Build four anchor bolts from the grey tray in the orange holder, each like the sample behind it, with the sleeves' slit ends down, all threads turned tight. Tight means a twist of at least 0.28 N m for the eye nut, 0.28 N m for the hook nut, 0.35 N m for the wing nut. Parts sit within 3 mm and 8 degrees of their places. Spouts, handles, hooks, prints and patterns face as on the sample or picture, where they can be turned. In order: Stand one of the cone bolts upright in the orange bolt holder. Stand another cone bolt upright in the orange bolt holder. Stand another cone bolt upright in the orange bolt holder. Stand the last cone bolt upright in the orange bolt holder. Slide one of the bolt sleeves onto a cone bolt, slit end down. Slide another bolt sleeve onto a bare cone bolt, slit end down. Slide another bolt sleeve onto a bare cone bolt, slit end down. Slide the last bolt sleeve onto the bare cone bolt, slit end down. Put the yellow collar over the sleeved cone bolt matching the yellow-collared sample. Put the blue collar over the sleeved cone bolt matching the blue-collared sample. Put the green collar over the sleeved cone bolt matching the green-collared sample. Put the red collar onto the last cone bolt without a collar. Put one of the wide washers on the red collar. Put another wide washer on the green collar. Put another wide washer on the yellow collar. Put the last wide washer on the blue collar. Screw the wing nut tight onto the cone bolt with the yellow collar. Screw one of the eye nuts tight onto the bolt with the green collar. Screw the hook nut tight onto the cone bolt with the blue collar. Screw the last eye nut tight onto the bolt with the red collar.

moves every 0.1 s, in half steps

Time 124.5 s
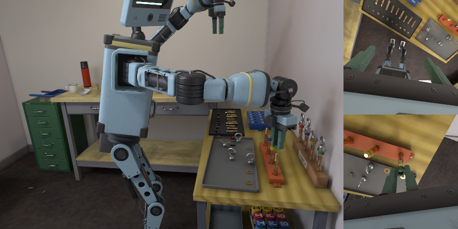C519 R587604457500600500531500405018e510543452 L556505596500600500510500401110e507483646

R502538501
R502532501
R500520500
R498510499
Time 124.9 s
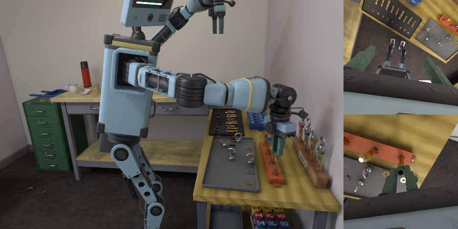C519 R587610457500600500531500405018e510546452 L556505596500600500510500401110e507483646

hold
hold
hold
R500508500
R500518500
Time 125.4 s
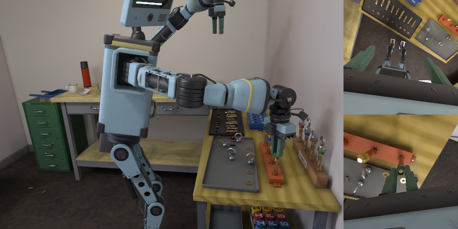C519 R587611457500600500531500405018e510546452 L556505596500600500510500401110e507483646

R500524500
R500522500
R500514500
hold
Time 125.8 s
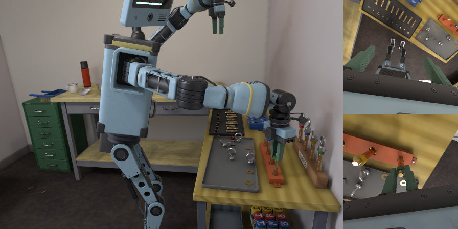C519 R587614457500600500531500405018e511547453 L556505596500600500510500401110e507483646

hold
hold
R500502500500500500513
hold
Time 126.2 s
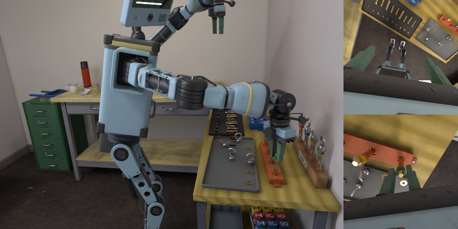C519 R587614457500600500531500405031e511548453 L556505596500600500510500401110e507483646

hold
hold
R502488501
R502470501
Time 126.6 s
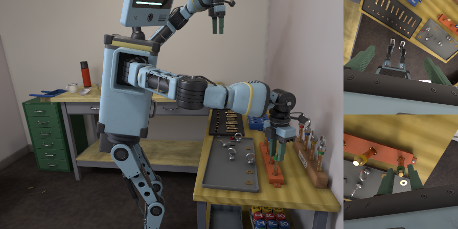C519 R587613457500600500531500405031e511547453 L556505596500600500510500401110e507483646

R497456519500494500500e495476493
R488454550500484500500
R482470580500474500500
R479496599500470500500
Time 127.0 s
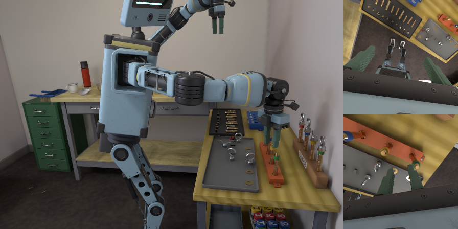C519 R584605469501600500544499410031e509543451 L556505596500600500510500401110e507483646

R477514608500466500500
R476518609502466501500
R476516609502466501500e521504518
R476518609500466500500e526504522
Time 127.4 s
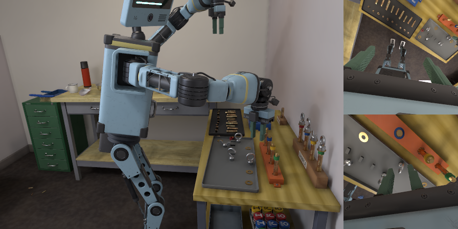C519 R579609492501600500565499424031e512545454 L556505596500600500510500401110e507483646

R476518609500466500500e530508529
R476518609502466501500e533512535
R477516608500466500500
R476520609500464500500
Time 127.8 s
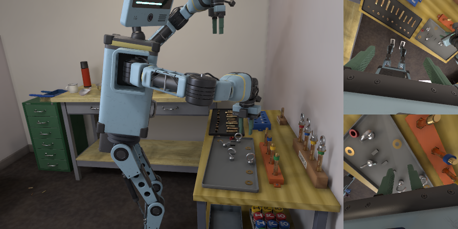C519 R574613516501600499582499443031e519547461 L556505596500600500510500401110e507483646

R477518608500466500500
R476516609500466500500
R476520606502466501500e539512561
R477524602502468501500e537512564
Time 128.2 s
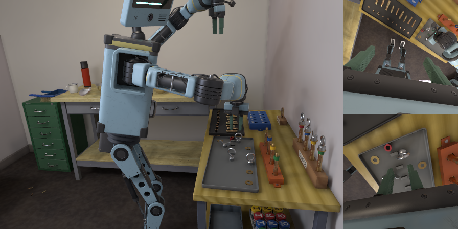C519 R569617539500600500594500466031e527551473 L556505596500600500510500401110e507483646

R484530579500476500500
R490540545500486500500
R495536514500494500500
R499518502
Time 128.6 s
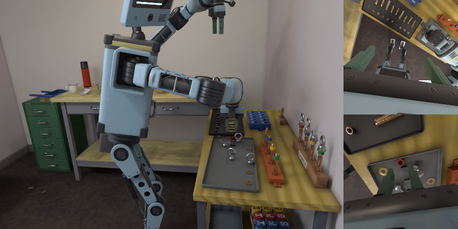C519 R567624548500600499597499475031e531555482 L556505596500600500510500401110e507483646

hold
hold
R500500500
R500508500
R500518500
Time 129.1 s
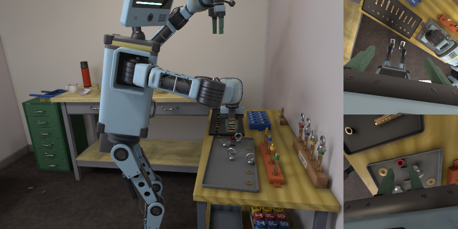C519 R567625548500600499597499475031e531555482 L556505596500600500510500401110e507483646

R500532500
R501540498
R500538500
R499530502
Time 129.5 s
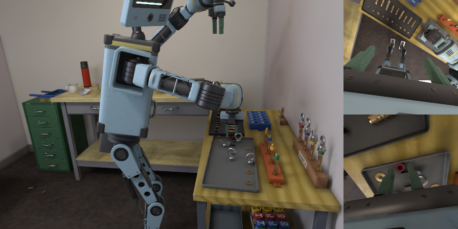C519 R567632548500600499597500475031e530559483 L556505596500600500510500401110e507483646

R502518501
R500508500
R500502500
hold
hold
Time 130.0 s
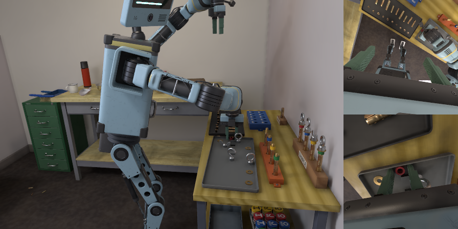C519 R567635548500600499597499475031e530560483 L556505596500600500510500401110e507483646

R500500500500500500495
hold
R500500500500500500495
R500500500500500500495
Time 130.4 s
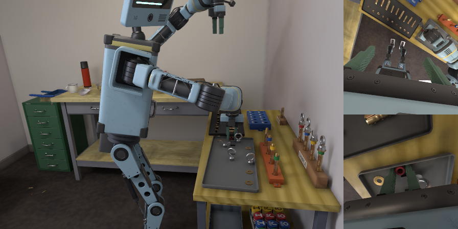C519 R567635548500600499597499475024e530560483 L556505596500600500510500401110e507483646

R500500500500500500495
R500500500500500500495
R500500500500500500495
hold
R500500500500500500495
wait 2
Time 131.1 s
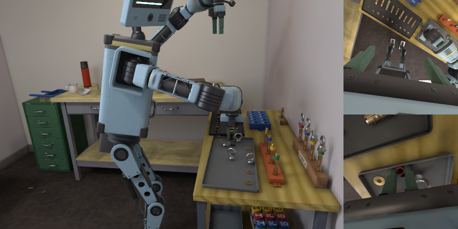C519 R567635548500600499597499475018e530560483 L556505596500600500510500401110e507483646

R500478500
R501456498500502500500
R513432488501512498500e502462483
R524422476500522500500
